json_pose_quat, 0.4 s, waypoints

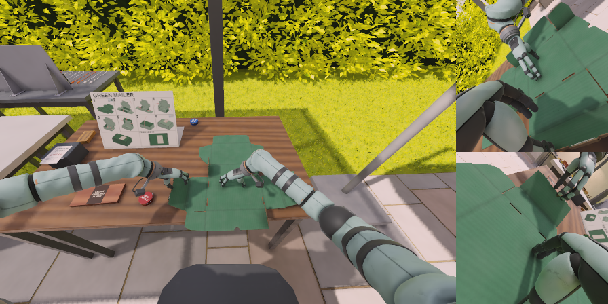R 481 -20 13, 1 3 -100, 7 100 3, 81, tips 13 -11 102, 18 89 104, 4 89 105. L 447 202 72, 4 -8 -100, -37 93 -9, 44, tips 11 -8 104, 18 -65 105, 3 -65 105. Base. Head 0 42. Camera 112 2 620, 69 0 -72, 0 -100 0
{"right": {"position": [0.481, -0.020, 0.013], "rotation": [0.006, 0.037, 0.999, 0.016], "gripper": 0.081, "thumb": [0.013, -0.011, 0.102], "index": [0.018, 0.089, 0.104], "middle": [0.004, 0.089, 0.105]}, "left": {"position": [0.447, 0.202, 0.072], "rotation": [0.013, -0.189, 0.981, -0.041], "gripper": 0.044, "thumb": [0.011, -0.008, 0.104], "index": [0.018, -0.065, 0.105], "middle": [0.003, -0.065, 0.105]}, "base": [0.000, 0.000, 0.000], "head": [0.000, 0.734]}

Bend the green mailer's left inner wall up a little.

{"right": {"position": [0.480, -0.021, 0.000], "rotation": [0.002, 0.035, 0.999, 0.009], "gripper": 0.073, "thumb": [0.011, -0.005, 0.103], "middle": [0.004, 0.086, 0.107]}, "left": {"position": [0.450, 0.172, 0.078], "rotation": [-0.003, -0.191, 0.981, 0.021], "gripper": 0.036, "thumb": [0.021, -0.017, 0.104], "index": [0.018, -0.070, 0.105], "middle": [0.003, -0.070, 0.105]}, "head": [-0.002, 0.733]}
